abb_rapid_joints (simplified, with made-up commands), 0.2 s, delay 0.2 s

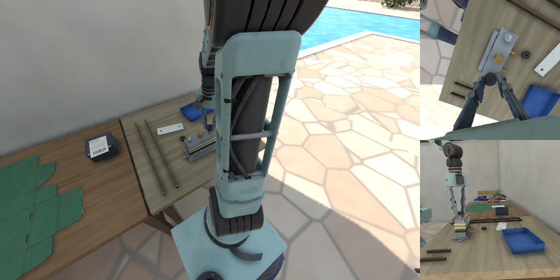R joints 23 10 -1 118 1 53 -154, 388 -161 154, 0 1 -100, 77 63 1, 31. Torso joints 294. Camera -15 94 625, 54 -34 -77, -54 -84 0
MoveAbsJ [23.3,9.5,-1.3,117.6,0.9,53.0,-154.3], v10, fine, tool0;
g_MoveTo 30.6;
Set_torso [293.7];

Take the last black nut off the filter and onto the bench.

MoveAbsJ [23.8,8.5,-2.1,114.3,0.9,57.4,-152.3], v150, fine, tool0;
g_MoveTo 24.9;
